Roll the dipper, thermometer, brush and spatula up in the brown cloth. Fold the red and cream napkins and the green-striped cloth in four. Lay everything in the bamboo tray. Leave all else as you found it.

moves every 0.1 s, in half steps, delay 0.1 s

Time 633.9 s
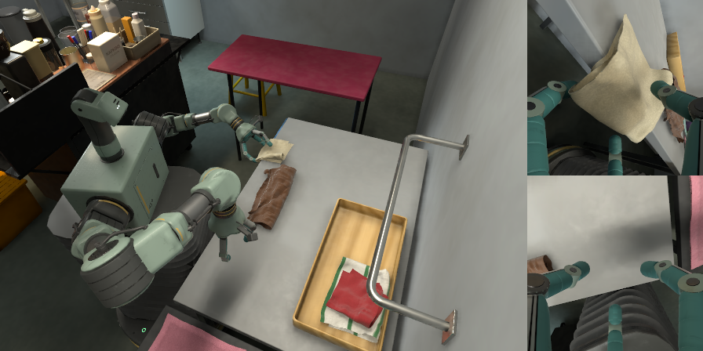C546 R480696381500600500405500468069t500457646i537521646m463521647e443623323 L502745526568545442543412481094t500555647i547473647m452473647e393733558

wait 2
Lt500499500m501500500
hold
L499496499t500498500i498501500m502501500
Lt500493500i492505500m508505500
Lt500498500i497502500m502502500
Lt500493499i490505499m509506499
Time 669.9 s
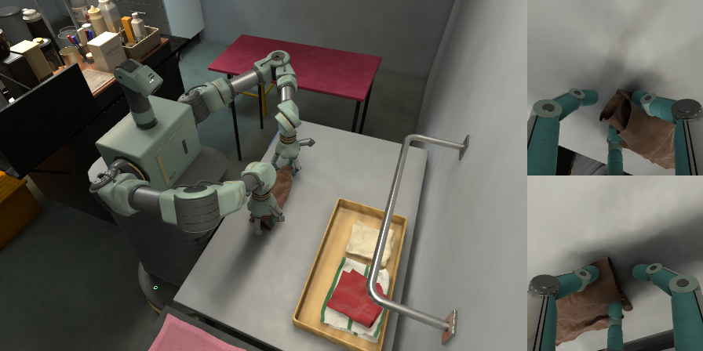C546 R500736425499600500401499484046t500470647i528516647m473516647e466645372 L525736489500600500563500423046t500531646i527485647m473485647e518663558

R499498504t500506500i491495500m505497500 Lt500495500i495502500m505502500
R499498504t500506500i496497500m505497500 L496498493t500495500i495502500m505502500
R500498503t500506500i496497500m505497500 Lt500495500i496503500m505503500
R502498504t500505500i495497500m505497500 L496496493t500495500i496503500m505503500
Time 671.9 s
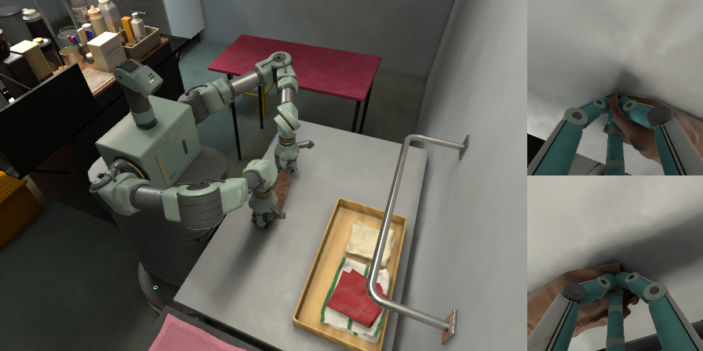C546 R501736427499600500401500484001t500493648i508504648m492506648e467645375 L524736486500600500563500423002t500510648i507495649m494496649e520663555

Ri476487482
Ri477488483 Li476516481
hold
hold
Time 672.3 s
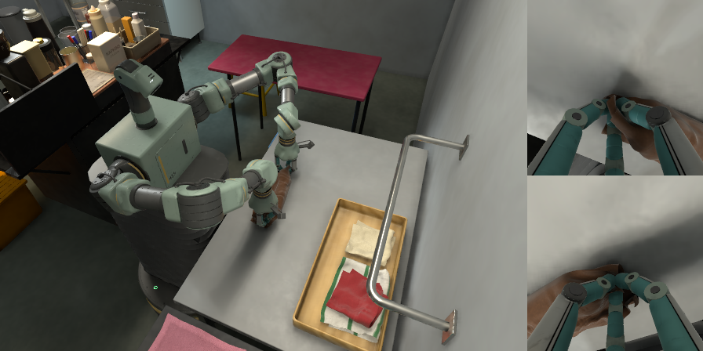C546 R501736427500600500401500484000t500493648i507503647m492506648e467645375 L524736486500600500563500423000t500509648i505495648m494495649e520663555

hold
hold
hold
hold
hold
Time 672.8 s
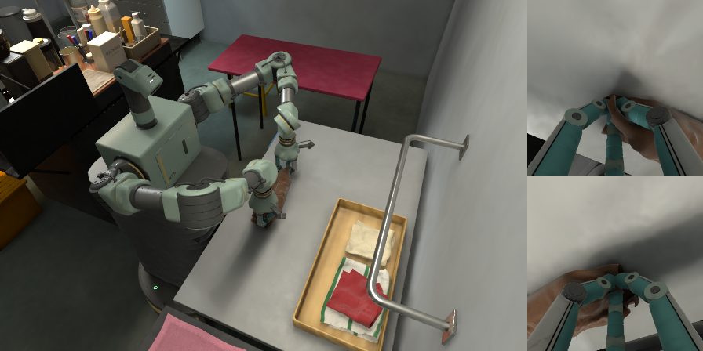C546 R501736427499600500401500484000t500493648i507503647m492506648e467645375 L524736486500600500563500423000t500509648i505495648m494495649e520663555

hold
hold
hold
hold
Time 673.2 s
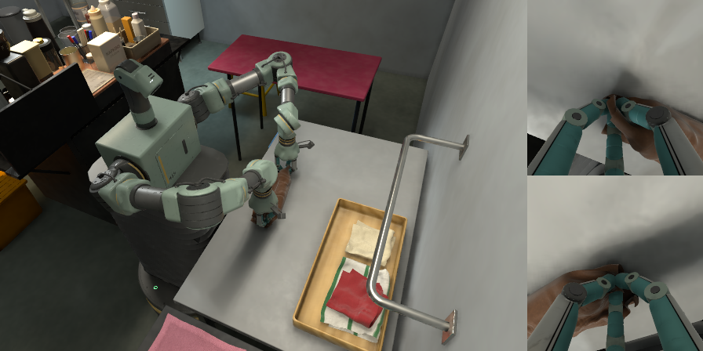C546 R501736427499600500401500484000t500493648i507503647m492506648e467645375 L524736486500600500563500423000t500509648i505495648m494495649e520663555

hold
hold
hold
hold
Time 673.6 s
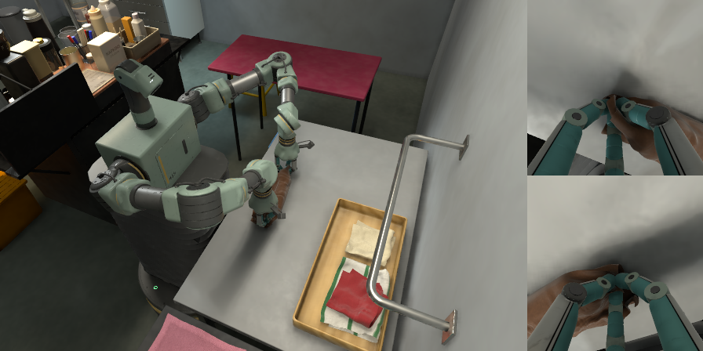C546 R501736427499600500401500484000t500493648i507503647m492506648e467645375 L524736486500600500563500423000t500509648i505495648m494495649e520663555

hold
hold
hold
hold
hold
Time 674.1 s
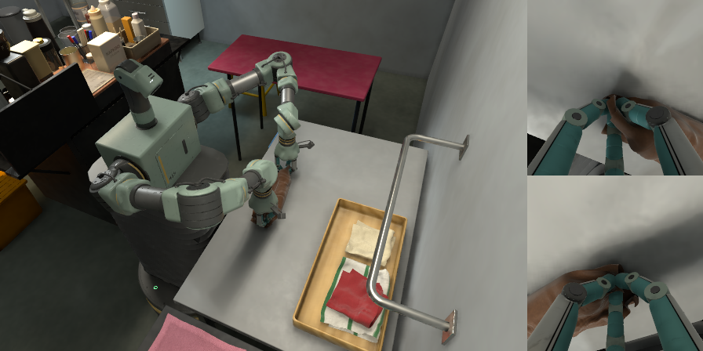C546 R501736427499600500401500484000t500493648i507503647m492506648e467645375 L524736486500600500563500423000t500509648i505495648m494495649e520663555

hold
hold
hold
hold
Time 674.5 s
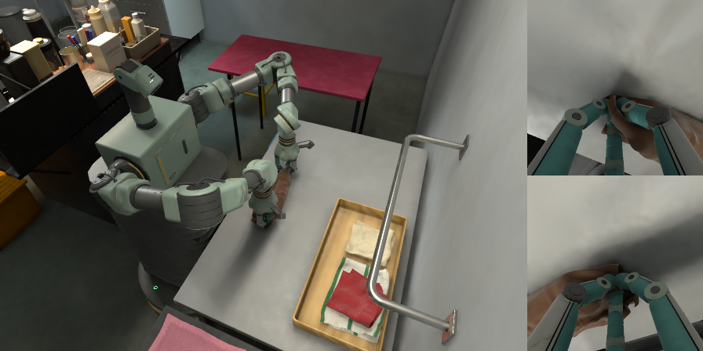C546 R501736427499600500401500484000t500493648i507503647m492506648e467645375 L524736486500600500563500423000t500509648i505495648m494495649e520663555

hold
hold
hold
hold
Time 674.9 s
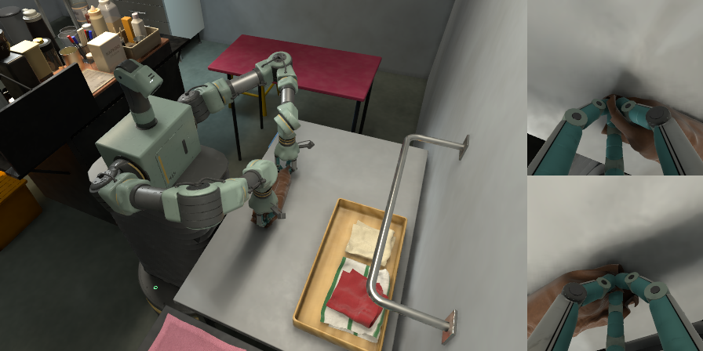C546 R501736427499600500401500484000t500493648i507503647m492506648e467645375 L524736486500600500563500423000t500509648i505495648m494495649e520663555

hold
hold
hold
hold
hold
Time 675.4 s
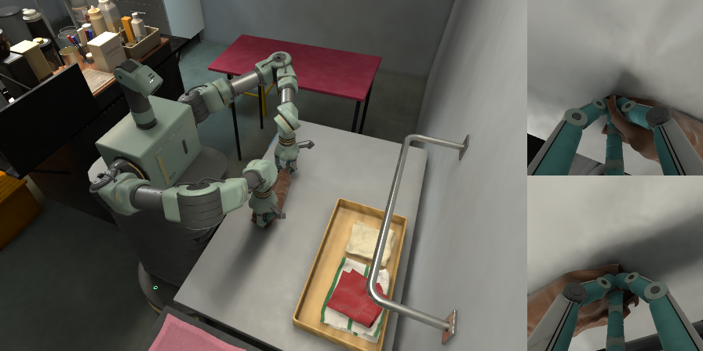C546 R501736427499600500401500484000t500493648i507503647m492506648e467645375 L524736486500600500563500423000t500509648i505495648m494495649e520663555

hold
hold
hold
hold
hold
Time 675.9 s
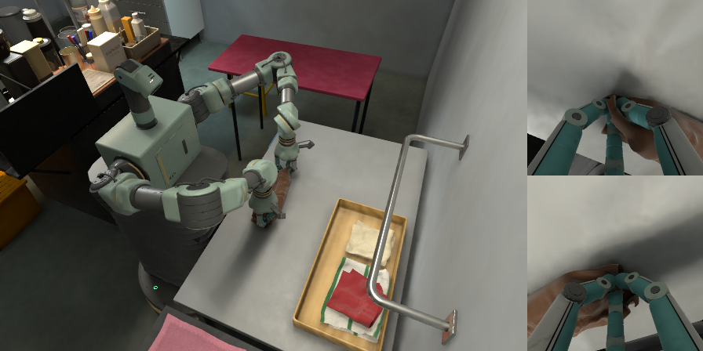C546 R501736427499600500401500484000t500493648i507503647m492506648e467645375 L524736486500600500563500423000t500509648i505495648m494495649e520663555

L497496500
R497494500 L497494500
R499492501 L496490499
R499488501 L497488497
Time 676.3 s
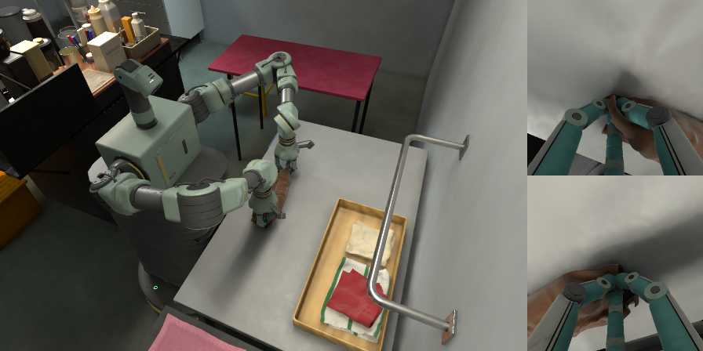C546 R501736427499600500401499484000t500493648i507503647m492506648e467645375 L524736486500600500563500423000t500509648i505495648m494495649e520663555

R497486500 L497484497
R499484499 L499482499
R499482499 L499482499
R497482500 L499482499
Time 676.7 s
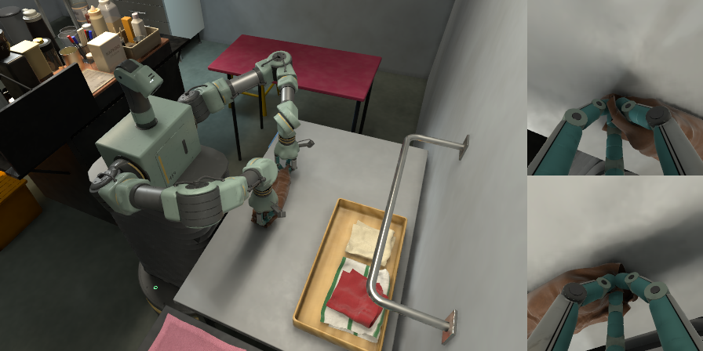C546 R501734428500600500401500484000t500493648i507503647m492506648e467644375 L524734486500600500563500422000t500509648i505495648m494495649e520662555

R497484500 L496484499
R497486500 L496484499
R497488500 L496486499
R497490500
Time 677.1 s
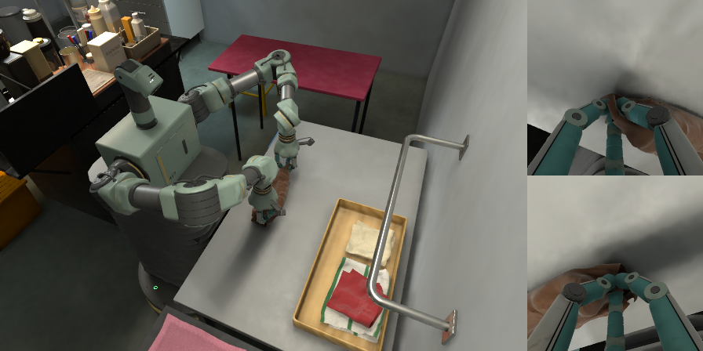C546 R501732428499600500401499484000t500493648i507503647m492506648e466643375 L524732486500600500563500423000t500509648i505495648m494495649e519661555

R497492500 L499492499
hold
hold
hold
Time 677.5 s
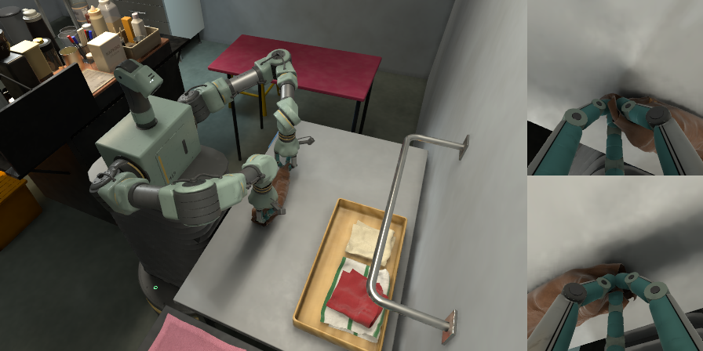C546 R501731428499600500401500484000t500493648i507503647m492506648e466642375 L524731486500600500563500423000t500509648i505495648m494495649e519661555

hold
hold
hold
hold
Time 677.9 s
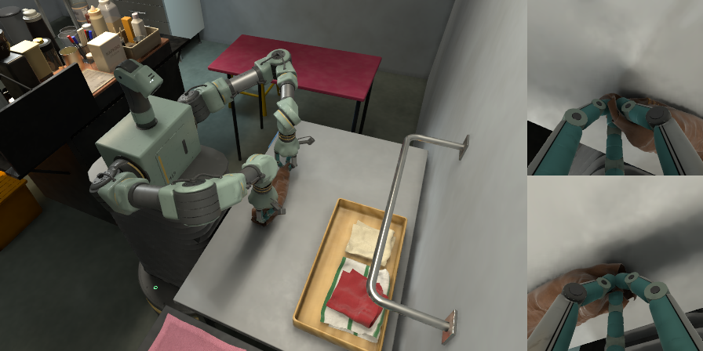C546 R501731428499600500401500484000t500493648i507503647m492506648e466642375 L524731486500600500563500423000t500509648i505495648m494495649e519661555

hold
R499496499 L497496500
R499494499 L497494500
R499492499 L497492500
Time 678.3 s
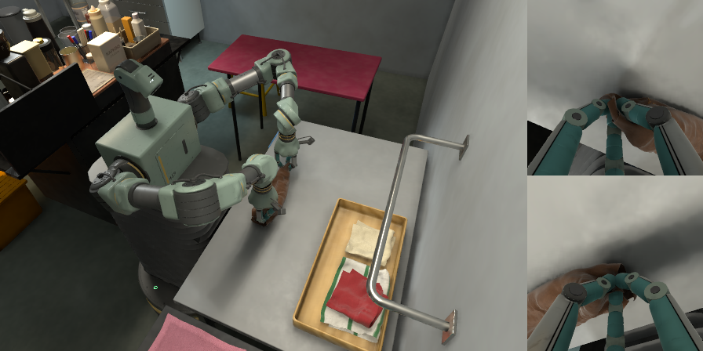C546 R501731428499600500401500484000t500493648i507503647m492506648e466642375 L524731486500600500563500423000t500509648i505495648m494495649e519661555

R497490500 L497488497
R497486500 L497486497
R499484501 L497482497
R499482501 L497482497
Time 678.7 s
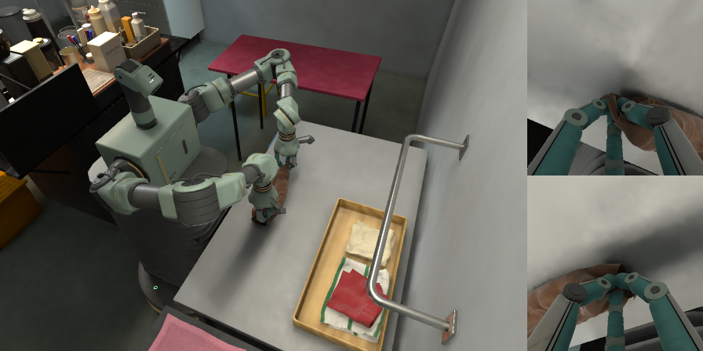C546 R501730428499600500401500484000t500493648i507503647m492506648e466641375 L524730486500600500563500423000t500509648i505495648m494495649e519660555

R499482501 L496482499
R497482500 L496482499
R497482500 L496482499
R497482500 L497482497e498486496
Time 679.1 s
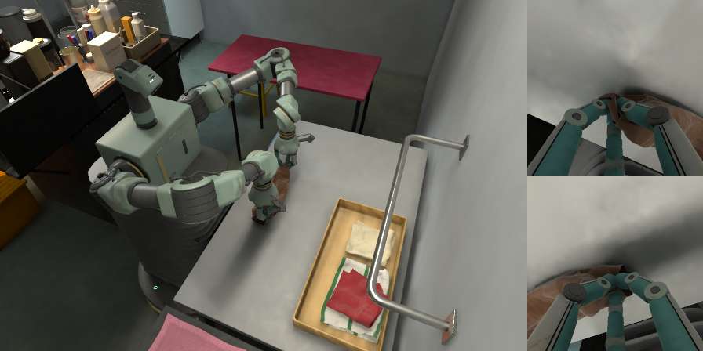C546 R502727428499600500401500484000t500493648i507503647m492506648e465640375 L523727486500600500563500423000t500509648i505495648m494495649e519659555

R499482501 L497482497
R499484501 L497482497
R497486500 L497484497
R497490500
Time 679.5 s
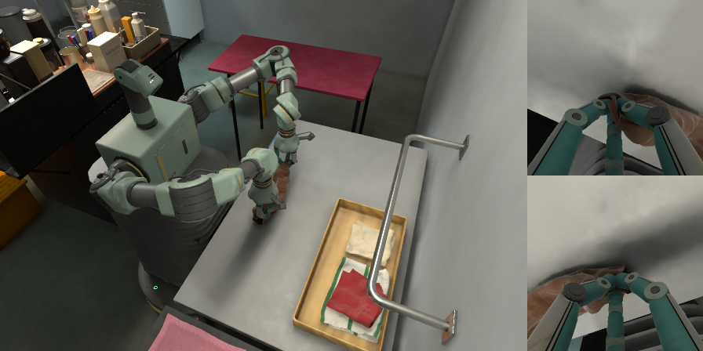C546 R502725428500600500401500484000t500493648i507503647m492506648e464639375 L523725485500600500563500423000t500509648i505495648m494495649e518657555

R497492500 L499490499
hold
L497494500
hold
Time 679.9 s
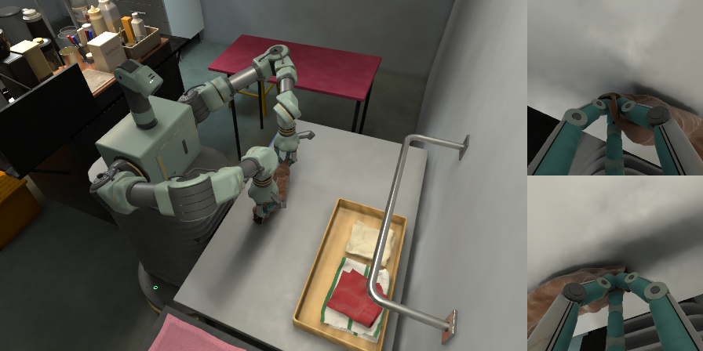C546 R502724429499600500401500484000t500493648i507503647m492506648e464638375 L523724485500600500563500423000t500509648i505495648m494495649e518656555

hold
hold
R496494499 L497494500
R496492499 L497492500
R497488500 L499488499
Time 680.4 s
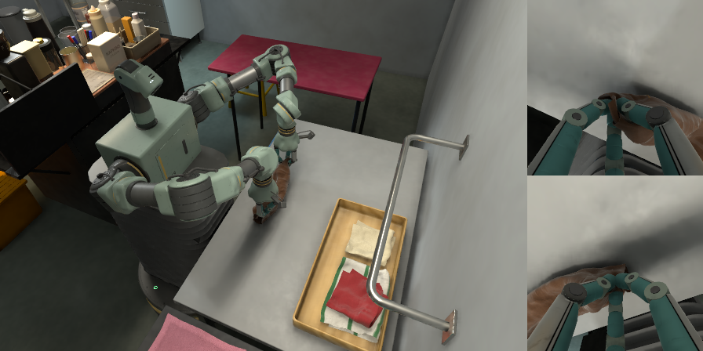C546 R502724429499600500401500484000t500493648i507503647m492506648e464638375 L523723485500600500563500423000t500509648i505495648m494495649e518656555

R499486499 L497486497
R499482499 L497482497
R499480499 L496480499
R497478500 L497476500
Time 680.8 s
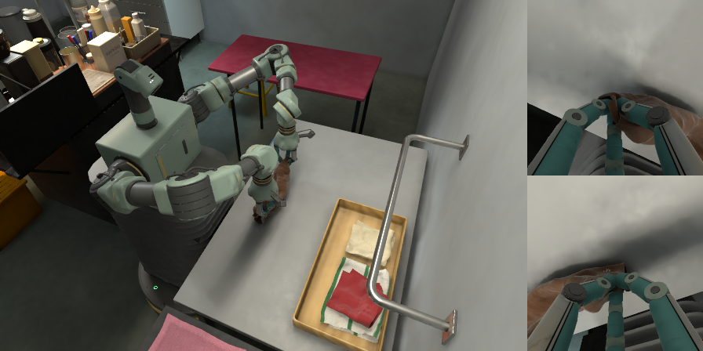C546 R502722429499600500401500484000t500493648i507503647m492506648e464637375 L523722485500600500563500423000t500509648i505495648m494495649e518655555

R497478500 L497476500
R496478499 L497476500
R497476497 L497478500
R497476497 L499476499
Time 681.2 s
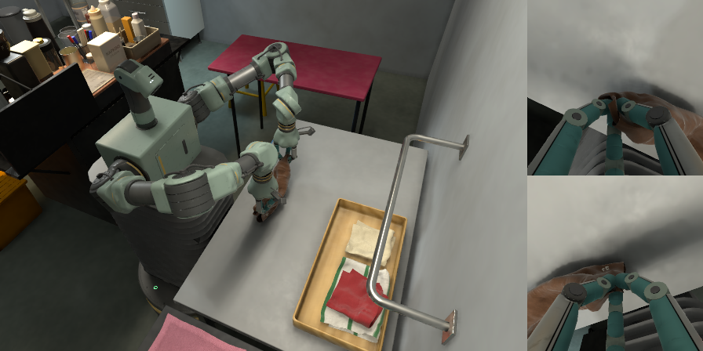C546 R502719429499600500401499484000t500493648i507503647m492506648e463635375 L523719485500600500563500422000t500509648i505495648m494495649e517654555

R499476499 L499476499
R497476500 L499476499
R497478500 L497476500
R497478500 L497476500
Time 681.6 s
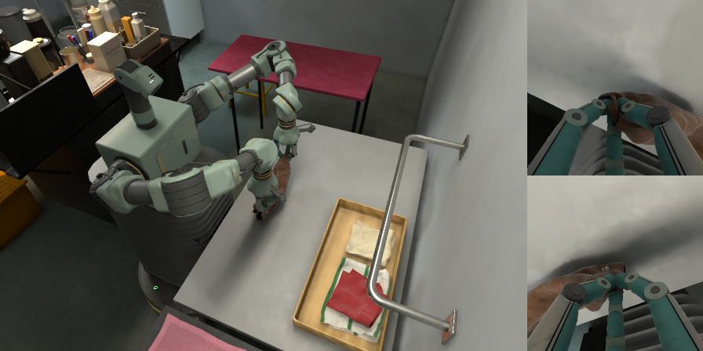C546 R502715428500600500401500484000t500493648i507503647m492506648e461633375 L523715485500600500563500422000t500509648i505495648m494495649e517652555

R497478500 L496476499
R499478499 L497478497
R499480499 L497482497
R497484497 L497486500
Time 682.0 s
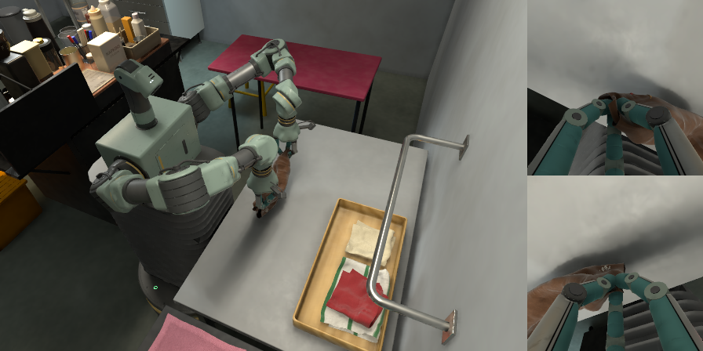C546 R502712429500600500401500484000t500493648i507503647m492506648e461632376 L523712485500600500563500423000t500509648i505495648m494495649e516650555

R496488499 L497488500
hold
hold
hold
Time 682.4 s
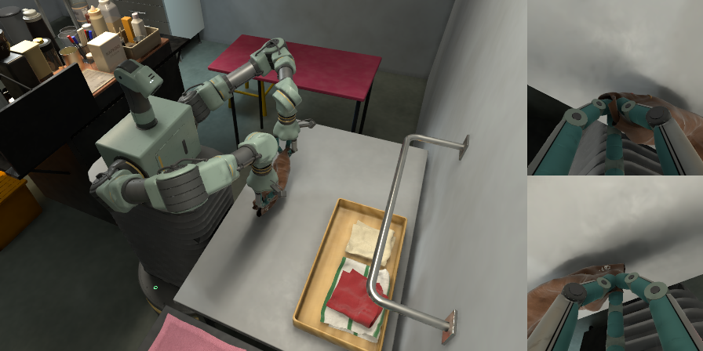C546 R502710428500600500401500484000t500493648i507503647m492506648e460631376 L523711485500600500563500423000t500509648i505495648m494495649e516650555

hold
hold
hold
hold
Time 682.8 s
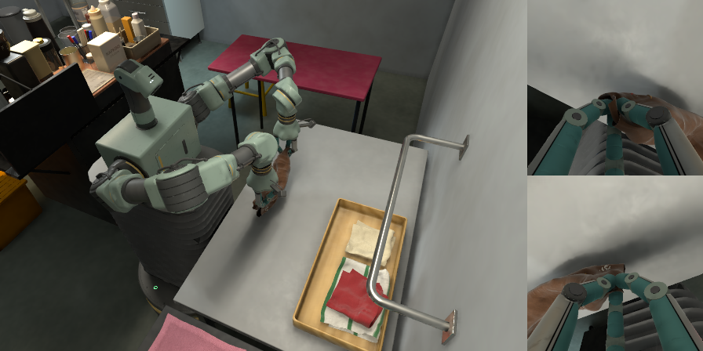C546 R502710428499600500401499484000t500493648i507503647m492506648e460631376 L523710485500600500563500423000t500509648i505495648m494495649e516649555

hold
hold
hold
hold
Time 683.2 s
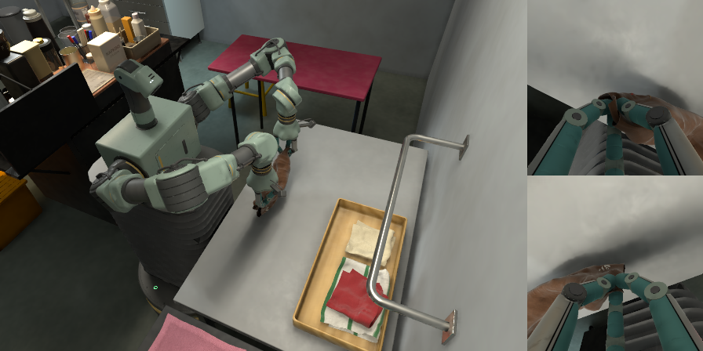C546 R502710428499600500401500484000t500493648i507503647m492506648e460631376 L523710485500600500563500423000t500509648i505495648m494495649e516649555

hold
hold
R499496499 L500496497
R501496496 L501494496
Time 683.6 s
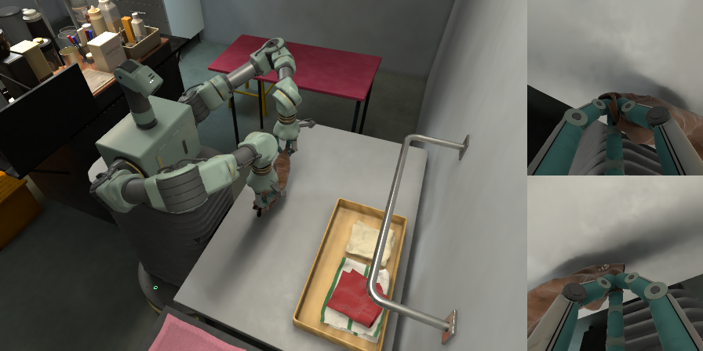C546 R502710428499600500401499484000t500493648i507503647m492506648e460631376 L523711485500600500563500423000t500509648i505495648m494495649e516649555

R503494491 L503492491
R505492489 L505492489
R507490484500502497500 L507490484
R509490481 L509490481
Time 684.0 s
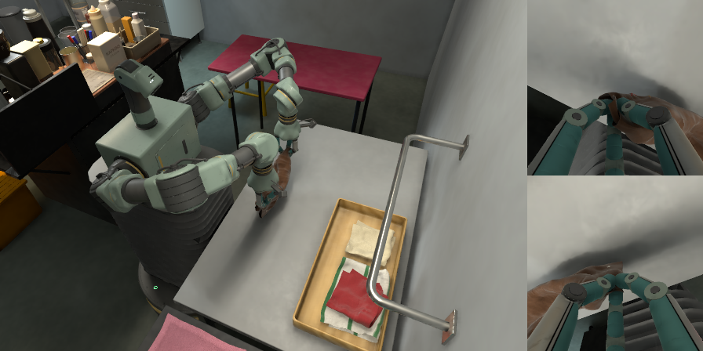C546 R502710428499600500401499484000t500493648i507503647m492506648e460631375 L524710484500600500563500423000t500509648i505495648m494495649e516649554

R512488478 L512488478500500497500
R514488477 L515486476
R516486474 L519486471500502497500
R518484470499500499500 L520484470499502499500
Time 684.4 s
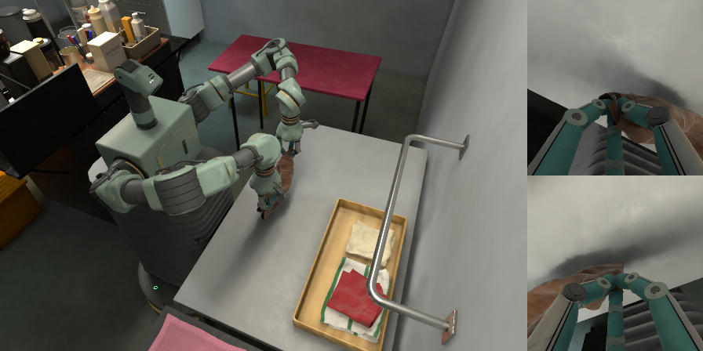C546 R505709425501600500401501484000t500493648i507503647m492506648e459630374 L526709481500600500563500423000t500509648i505495648m494495649e517648551

R520484467 L522484468
R520484467 L523484467
R520486467500502497500 L523486467499502499500
R520488467 L522488465
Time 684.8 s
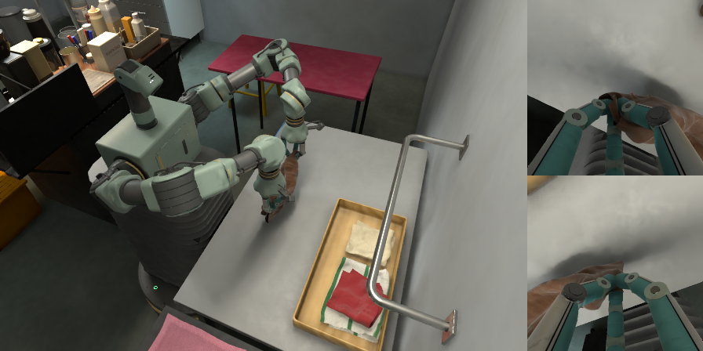C546 R508707420501600500401501484000t500493648i507503647m492506648e458630373 L530707476501600499563499422000t500509648i505495648m494495649e519647546

R520488467 L522488465500502497500
R520490467499502499500 L522488465
R520492467 L523490467500500497500
R520492467 L523492467
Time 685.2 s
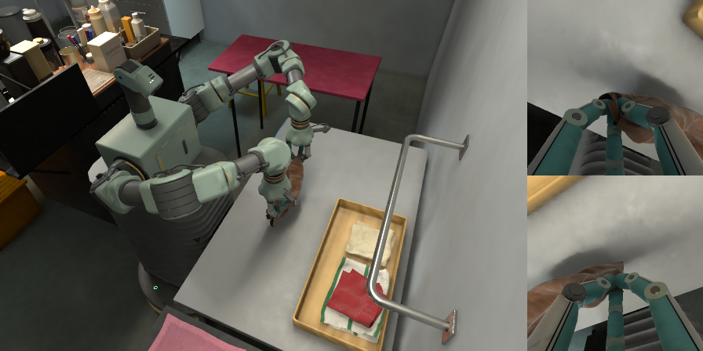C546 R512705415502600500401502485000t500493648i507503647m492506648e457631372 L534705471502600499562498421000t500509648i505495648m494495649e520645541

R520494467 L523494467497500497500
R520494467500500497500 L523494467
R520494467 L523494467498502496500
R520494467498502496500 L523494467
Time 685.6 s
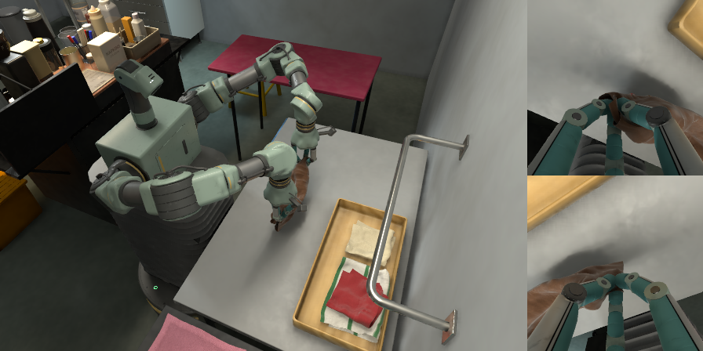C546 R516705410502600499401502486000t500494648i507503647m492506648e457631371 L538705466502600498562497421000t500509648i505495648m494495649e522645535

R520494467 L522494465
R520496467 L523494467
R520496467 L522494465
R520496467499502499500 L523494467499502499500
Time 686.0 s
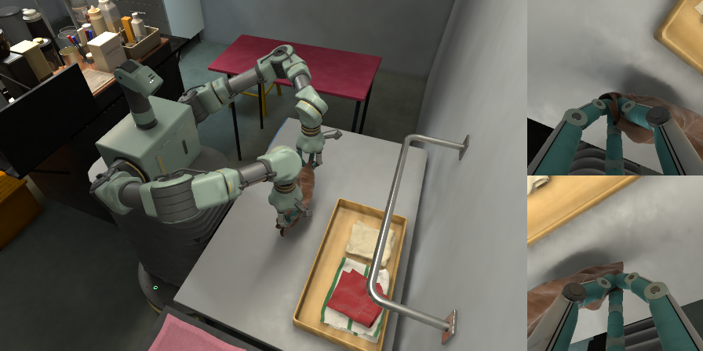C546 R519704404504600498401503487000t500494648i507503647m492506648e457632370 L542704460504600499561497421000t500509648i505495648m494495649e523644530

R522494465 L523494467
R522494465 L523494467
R522494465500502497500 L523494467500502497500
R520496467 L523494467
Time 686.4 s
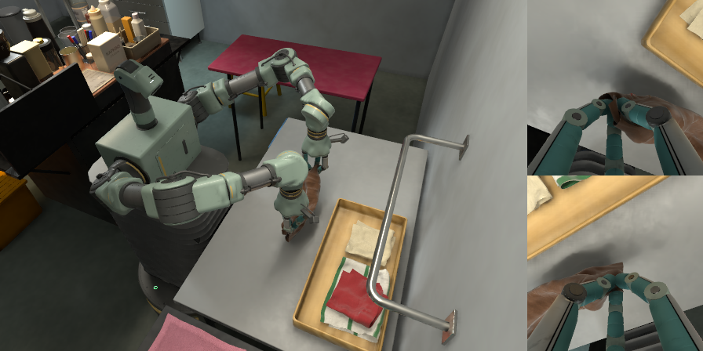C546 R523704399504600498401504487000t500494648i507503647m492506648e458633370 L547704455504600498560496420000t500509648i505495648m494495649e523644524

R520496467 L525496465498502496500
R520496467 L525496465
R522496468499500499500 L525496465
R522496468497500497500 L523494467
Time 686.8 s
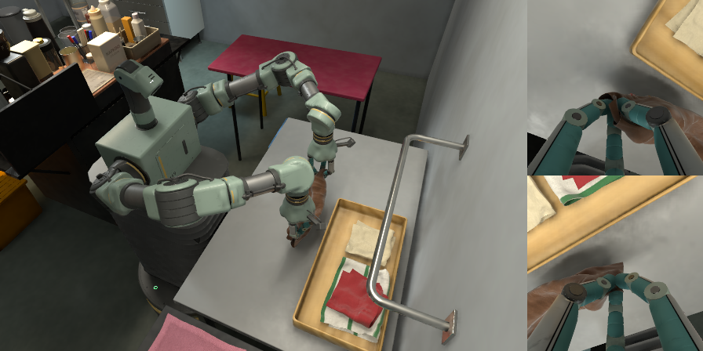C546 R527703393505600498401504488000t500494648i507503647m492506648e459635370 L551703450505600498560495420000t500509648i505495648m494495649e524644518

R522496468 L523494467
R522496468498502496500 L523496467500502497500
R522496468 L523496467
R522496468 L523498467
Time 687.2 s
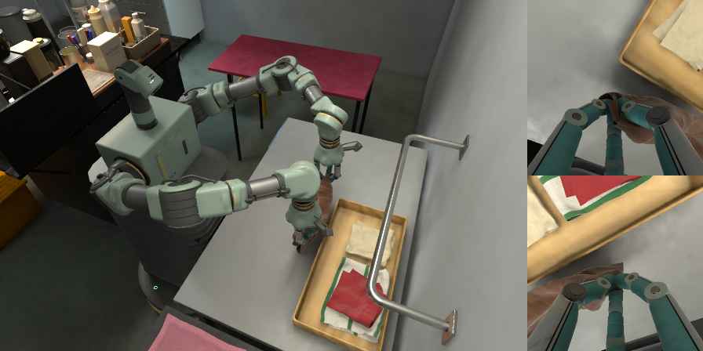C546 R531703388506600497401505488000t500494648i507503647m492506648e460636370 L555703444506600497559495420000t500509648i505495648m494495649e524645511

R522498468 L525496468
R523498467499502499500 L525498468499500499500
R525500465 L526498467
R526498464 L527498465497502497500
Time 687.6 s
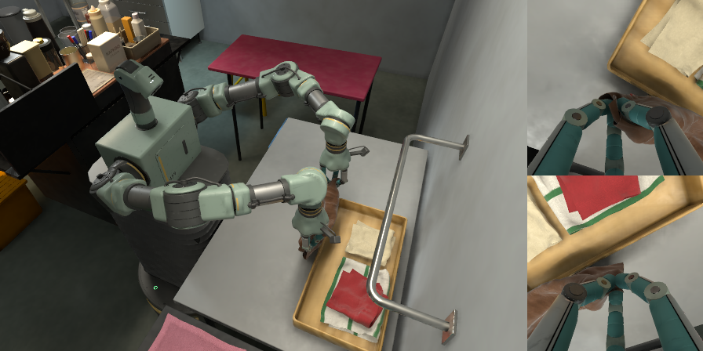C546 R535703383506600497401506489000t500494648i507503647m492506648e462639371 L560703439506600497559494419000t500509648i505495648m494495649e523646503

R526500464 L529500464
R526502464 L529502464
R526504467500500497500 L527504465
R523506467500502497500 L526504467500500497500
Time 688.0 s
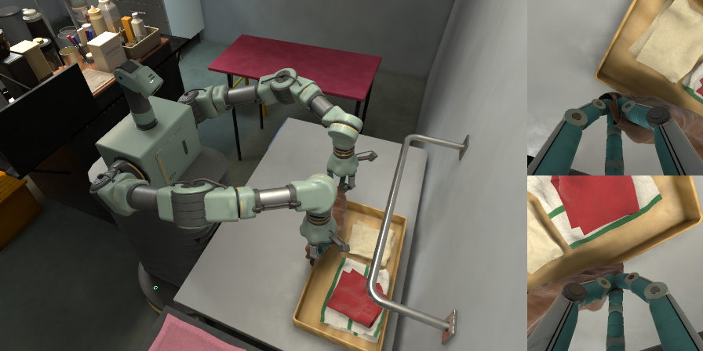C546 R540704377507600497401506490000t500494648i507503647m492506648e465642373 L565704433507600496558493419000t500509648i505495648m494495649e523648495

R521508473 L523506470
R516508477 L521508473500502497500
R512512484 L516510480
R510514487 L512514487
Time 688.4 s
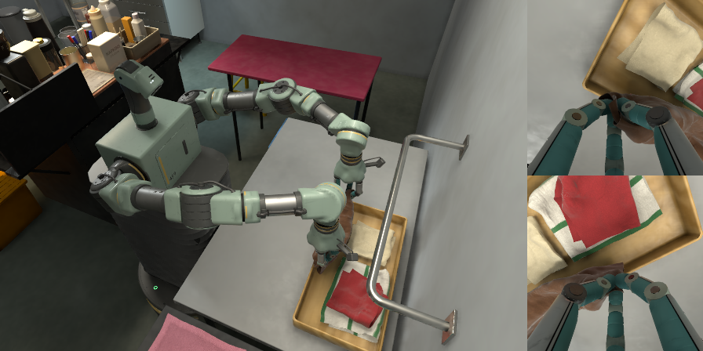C546 R544705372508600497401507490000t500494648i507503647m492506648e468646376 L569705428508600496558493419000t500509648i505495648m494495649e521651486

R507520490499500499500 L508520491
R504524493 L504524493
R501526496 L501526496
R500526497 L500526497
